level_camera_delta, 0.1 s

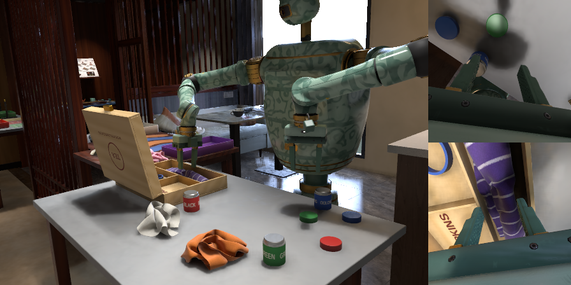R -123 371 1347, -7 100 -7, 77 10 63, 52. L 248 293 987, 0 100 -1, -93 0 37, 59. Base. Camera 437, -1 21 98, 100 5 0

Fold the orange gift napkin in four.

R504481494503500498501 L500500500 B500500500
